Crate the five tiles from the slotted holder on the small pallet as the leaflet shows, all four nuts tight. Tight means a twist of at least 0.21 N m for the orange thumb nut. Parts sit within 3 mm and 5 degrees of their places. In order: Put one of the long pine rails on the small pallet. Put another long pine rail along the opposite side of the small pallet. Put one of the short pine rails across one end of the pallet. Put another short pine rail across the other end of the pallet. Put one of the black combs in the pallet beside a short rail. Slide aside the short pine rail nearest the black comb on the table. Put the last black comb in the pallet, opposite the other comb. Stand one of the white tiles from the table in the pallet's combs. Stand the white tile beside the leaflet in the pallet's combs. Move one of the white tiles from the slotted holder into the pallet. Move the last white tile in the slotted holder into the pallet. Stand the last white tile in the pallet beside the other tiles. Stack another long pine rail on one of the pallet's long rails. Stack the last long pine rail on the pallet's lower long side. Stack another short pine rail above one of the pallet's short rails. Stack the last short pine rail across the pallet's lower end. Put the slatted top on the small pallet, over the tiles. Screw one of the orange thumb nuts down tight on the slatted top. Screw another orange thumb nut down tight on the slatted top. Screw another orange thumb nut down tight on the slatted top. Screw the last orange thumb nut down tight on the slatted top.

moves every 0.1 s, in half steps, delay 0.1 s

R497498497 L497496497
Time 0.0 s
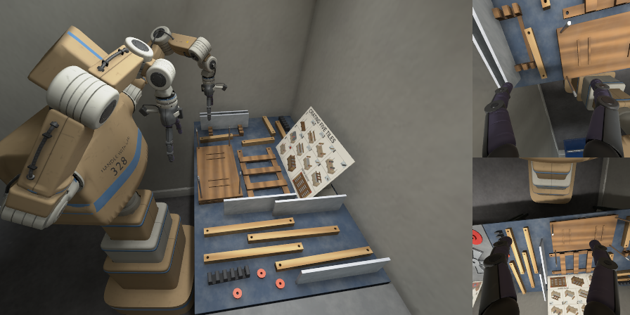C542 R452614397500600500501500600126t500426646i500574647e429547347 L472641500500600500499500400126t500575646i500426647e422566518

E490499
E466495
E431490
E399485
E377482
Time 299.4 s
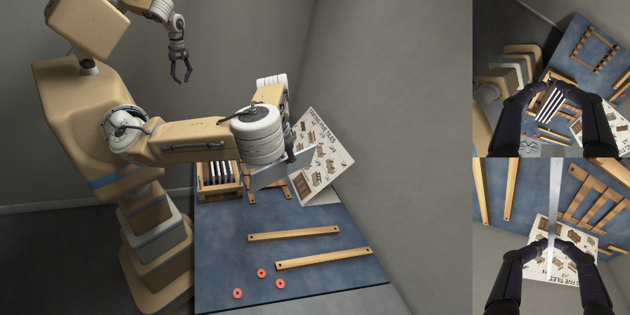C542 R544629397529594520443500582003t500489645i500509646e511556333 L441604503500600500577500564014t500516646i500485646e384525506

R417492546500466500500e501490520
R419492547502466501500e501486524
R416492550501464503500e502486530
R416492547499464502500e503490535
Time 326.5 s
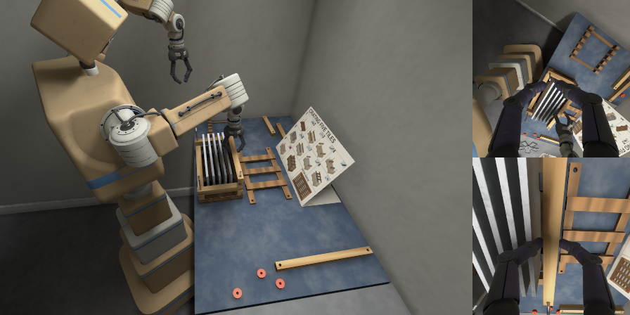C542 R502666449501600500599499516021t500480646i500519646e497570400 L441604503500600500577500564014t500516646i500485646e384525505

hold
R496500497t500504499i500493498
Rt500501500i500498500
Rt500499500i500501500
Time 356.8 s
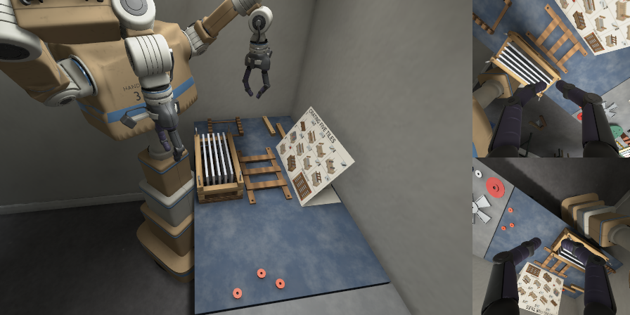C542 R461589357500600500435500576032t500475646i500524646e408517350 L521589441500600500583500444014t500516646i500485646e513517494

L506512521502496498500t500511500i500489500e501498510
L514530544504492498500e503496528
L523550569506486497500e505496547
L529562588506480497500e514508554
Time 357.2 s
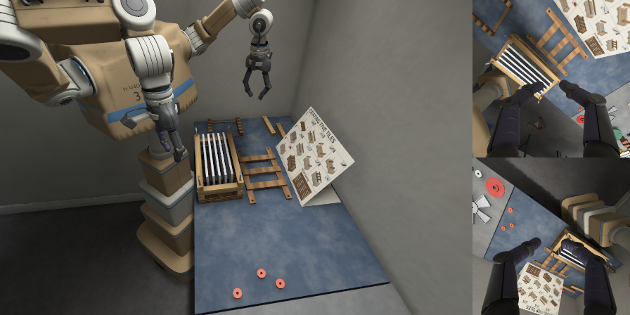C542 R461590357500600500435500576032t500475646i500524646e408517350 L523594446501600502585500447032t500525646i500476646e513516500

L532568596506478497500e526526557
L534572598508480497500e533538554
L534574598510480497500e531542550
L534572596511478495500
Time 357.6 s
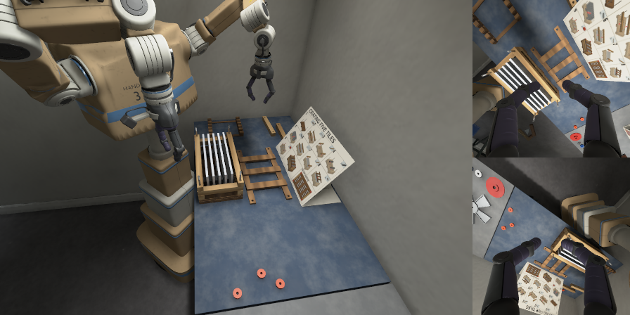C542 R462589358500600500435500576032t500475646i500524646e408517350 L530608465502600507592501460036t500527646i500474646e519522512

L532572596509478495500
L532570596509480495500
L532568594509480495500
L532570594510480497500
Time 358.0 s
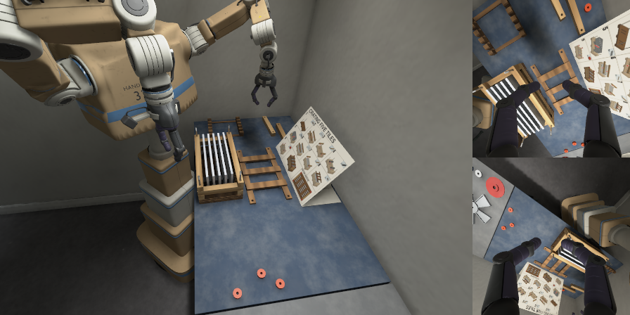C542 R462589358500600500435500576032t500475646i500524646e408517350 L538624485503599514597501474036t500527646i500474646e523533524

L532570594510480497500
L532568594510480497500
L534568596510478497500e508562537
L534568596510478497500e506570537
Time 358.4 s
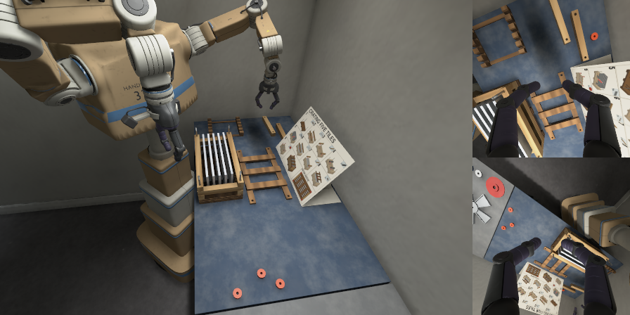C542 R462589358500600500435500576032t500475646i500524646e408517350 L545639505501598521599502489036t500527646i500474646e525544532

L534568596510478497500e503564530
L534570596510478497500e501566524
L534568594510478497500e503558512
L534568594510480497500e504560504
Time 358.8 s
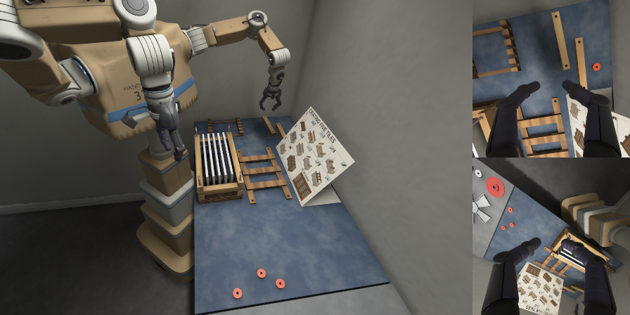C542 R462589358500600500435500576032t500475646i500524646e408517350 L552654525497596528600502505036t500527646i500474646e525557538

L535570590508480497500e507562493
L532574582508482499500e506572481
L522580559504488498500e507572471
L511582531502494496500e503572468
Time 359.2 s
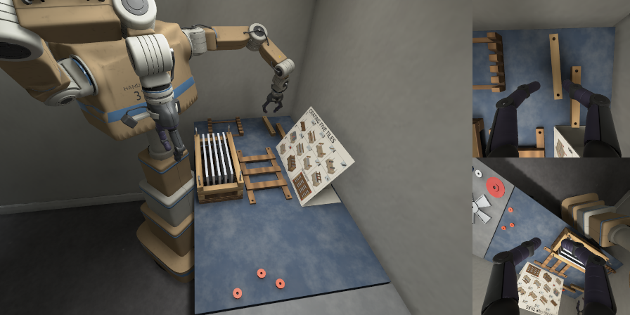C542 R462589358500600500435500576032t500475646i500524646e408517350 L559669543492594533598502518036t500527646i500474646e526571535

L505570511e504562466
L500554500e501550470
L498530496500500498500
hold
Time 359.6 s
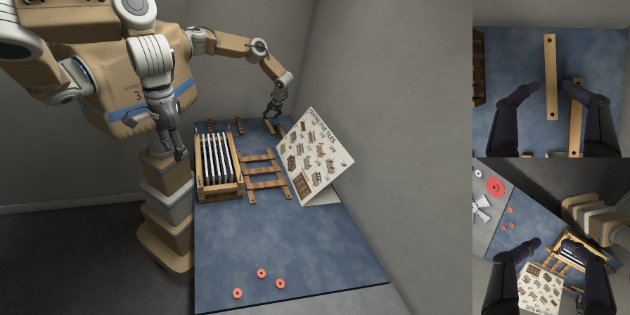C542 R462589358500600500435500576032t500475646i500524646e408517349 L560683546492594534598500520036t500527646i500474646e526580530

hold
hold
hold
hold
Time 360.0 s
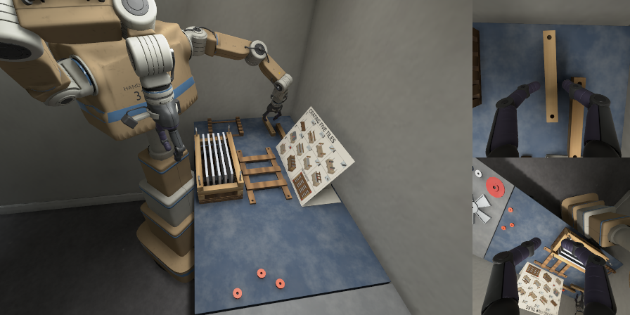C542 R462589358500600500435500576032t500475646i500524646e408517350 L561684546493594534598500520036t500527646i500474646e526580530

hold
L496494496
L496492496
hold
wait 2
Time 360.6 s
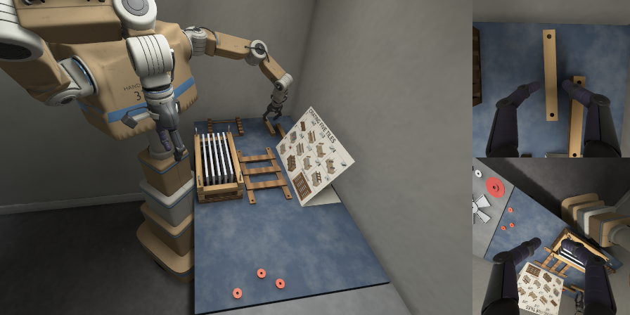C542 R462589358500600500435500576032t500475646i500524646e408517350 L561683546493594534598500520036t500527646i500474646e526580530

L496518496
L497540494498500500500
L496548496
L496540498
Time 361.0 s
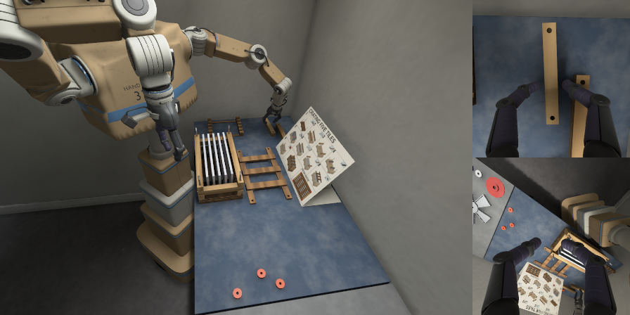C542 R462589358500600500435500576032t500475646i500524646e408517350 L561690545492594533598501521036t500527646i500474646e526586525

L496530500
L496520500
hold
L496500500
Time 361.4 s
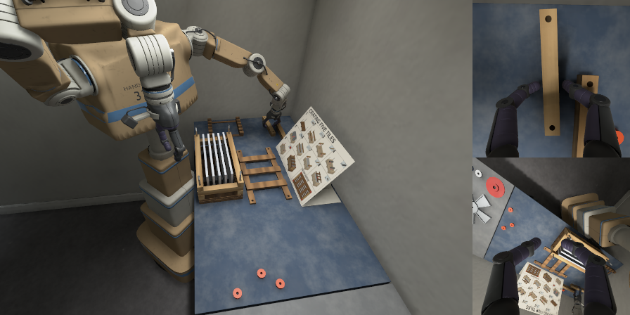C542 R462589358500600500435500576032t500475646i500524646e408517350 L561696545493594533598500521036t500527646i500474646e524592521

hold
hold
L496494500
Lt500489500i500511500
Lt500493498i500509498
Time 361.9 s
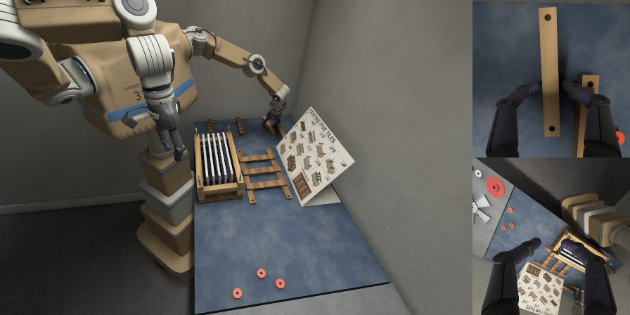C542 R462589358500600500435500576032t500475646i500524646e408517350 L561696545493594533598500520032t500524646i500476646e524592521

Lt500496500i500503500
Lt500496499i500506499
Lt500484495i500520493
Lt500475489i500534483
Lt500473487i500537479
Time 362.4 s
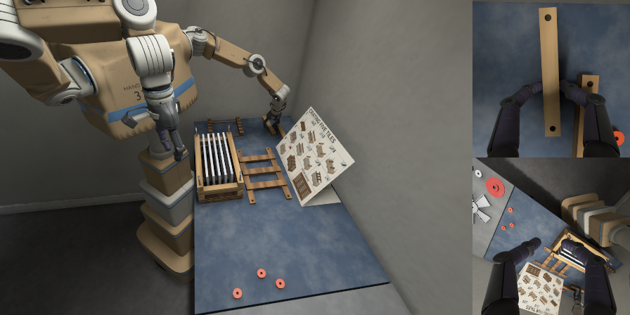C542 R462589358500600500435500576032t500475646i500524646e408517350 L561696545493594533598500520021t500518646i500481646e524592521

Lt500473486i500538478
Lt500474487
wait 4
L494494501
hold
hold
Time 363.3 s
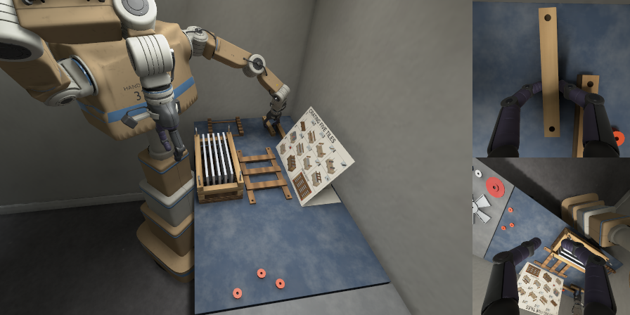C542 R462589358500600500435500576032t500475646i500524646e408517350 L561696545493594533598500520019t500517645i500481646e524592522

hold
L496486500
L496474500
L496454500
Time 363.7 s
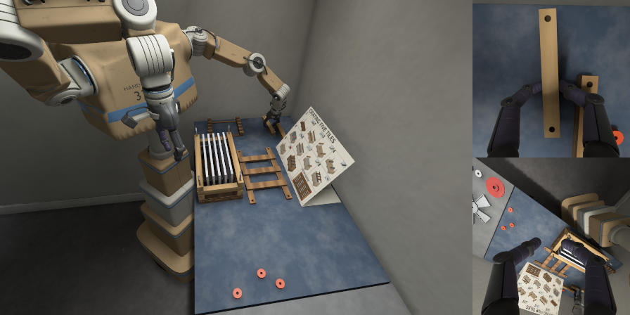C542 R462589358500600500435500576032t500475646i500524646e408517350 L561694545493594533598500520019t500517645i500481646e525590523

L494438499
L494424499
L494414499
L496408500
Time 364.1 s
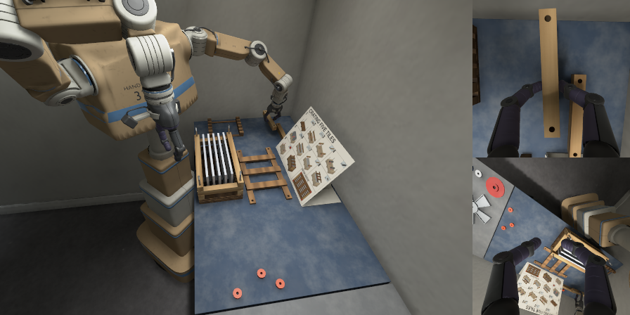C542 R462589358500600500435500576032t500475646i500524646e408517350 L561680545494594533598499520019t500517645i500481646e526578533

L496408502
L496408502
L494410499
L494408495
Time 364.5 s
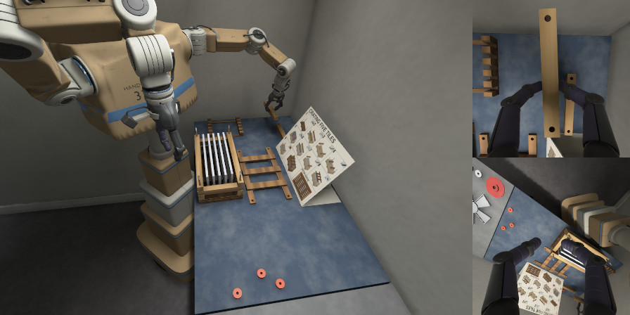C542 R462589358500600500435500576032t500475646i500524646e408517350 L561662545494594533598499520019t500517645i500481646e524567541

L491414489502496502500e498456502
L480436464502488502500e508454483
L466460436502480502500e513460467
L455480411502472502500e519472454
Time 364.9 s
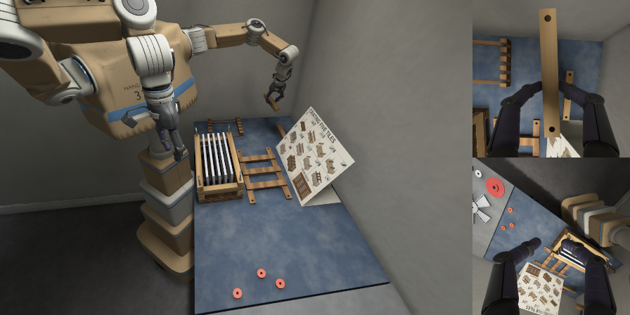C542 R462589358500600500435500576032t500475646i500524646e408517350 L557649538491594532596500527019t500517645i500481646e524559540

L447490396500466502500e522484440
L443496387500464502500e523484434
L442498385500464500500e519484430
L441498387500464500500e516482427
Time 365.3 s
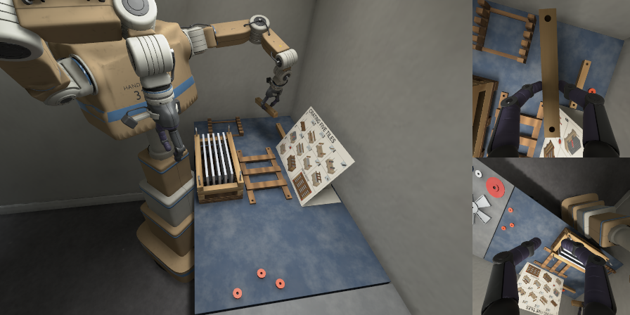C542 R462589358500600500435500576032t500475646i500524646e408517349 L547648516484594530587499549019t500517645i500481646e528554529

L441498387500464502500e514490427
L442496385498464502500e512498427
L440498385498464502500e508496426
L440498385498464502500e505502430
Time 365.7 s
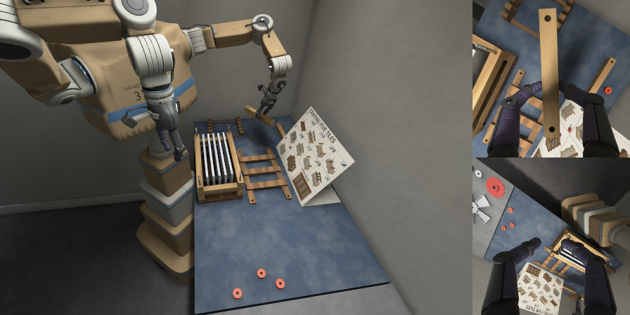C542 R462589358500600500435500576032t500475646i500524646e408517350 L536648493477594525572499569019t500517645i500481646e530552515

L442498385498464502500e503508432
L441498387498464502500
L440498385498464502500
L440498385498464502500
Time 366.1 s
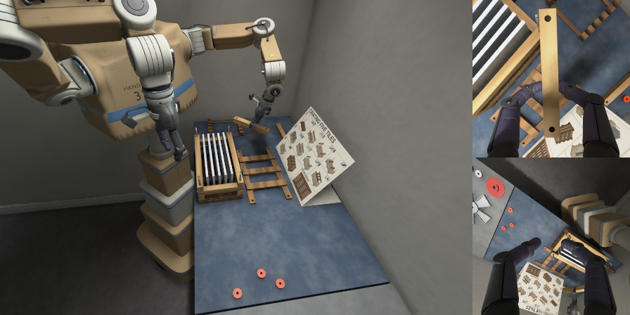C542 R462589358500600500435500576032t500475646i500524646e408517350 L524648470472594519553499585019t500517645i500481646e530555502

L441498387498464502500e488510426
L440498385498464502500e482504422
L443498389498466500500
L441498389498466500500
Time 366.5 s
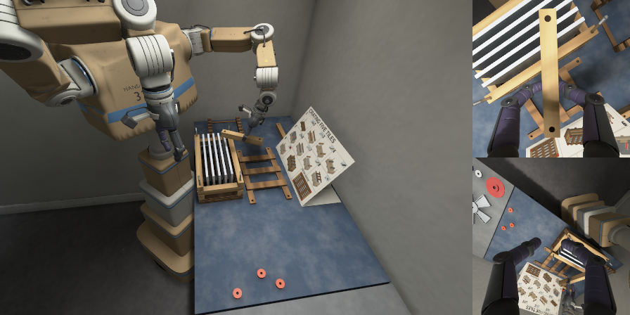C542 R462589357500600500435500576032t500475646i500524646e408517350 L513648447468594511531499595019t500517645i500481646e528556487

L441498389498464500500
L441496387498464502500
L443496391498464502500
L443496389498464500500
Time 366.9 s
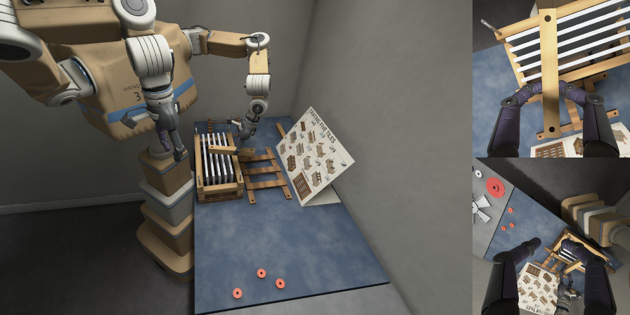C542 R462589357500600500435500576032t500475646i500524646e408517350 L501648424465594503506500600019t500517645i500481646e521561473

L445498394500466500500
L453498413498472500500
L466498438498480500500
L483496468498488500500
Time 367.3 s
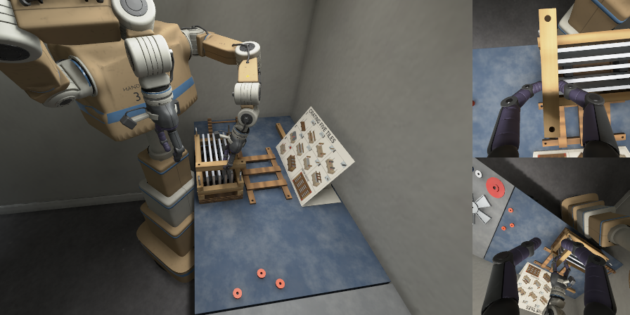C542 R461590357500600500435500576032t500475646i500524646e408517350 L492648405465594496486499599019t500517645i500481646e512564460

hold
hold
L500498504
hold
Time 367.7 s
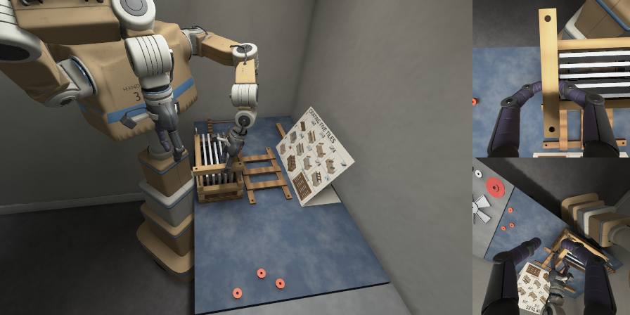C542 R461590357500600500435500576032t500475646i500524646e408517350 L491648403465594495484500599019t500517645i500481646e511565459

hold
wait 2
L499498506
L501498508e500494500
L501498508
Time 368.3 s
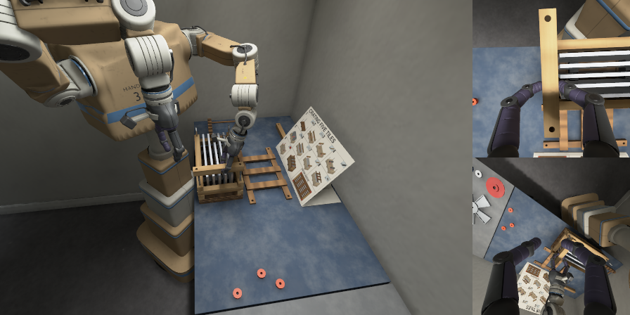C542 R461590357500600500435500576032t500475646i500524646e408517350 L492648403466594495484500599019t500517645i500481646e511564459

L499498506
hold
hold
L500498504
L501510506
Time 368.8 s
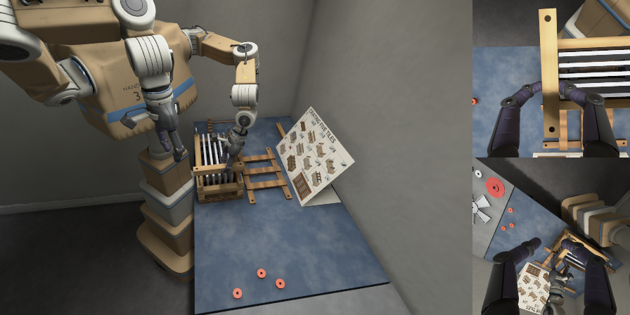C542 R461590357500600500435500576032t500475646i500524646e408517350 L492648404466594495484500599019t500517645i500481646e512564459

L505520511498500502500
L503516510
hold
hold
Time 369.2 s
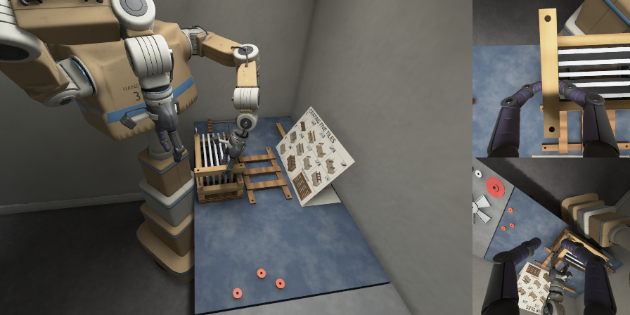C542 R461590357500600500435500576032t500475646i500524646e408517350 L493652405465593494484500599019t500517645i500481646e512566460

hold
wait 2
L498498502
L498500502
L498504504
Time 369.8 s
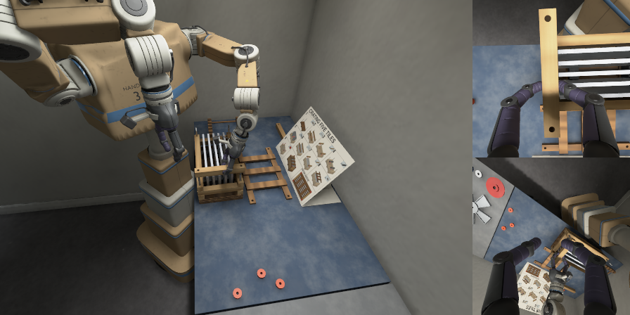C542 R461590357500600500435500576032t500475646i500524646e408517350 L493652404465593494484500599019t500517645i500481646e512566460

L498506504
L498508504
L498508504
L500508504
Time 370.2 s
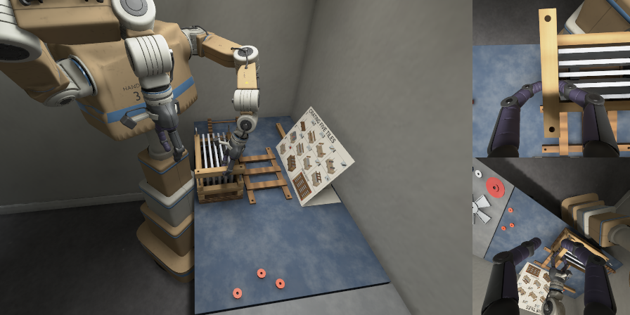C542 R461590357500600500435500576032t500475646i500524646e408517350 L492654404465593494484500599019t500517645i500481646e512568460

L500508504
L498510504
L498510504
L498508504
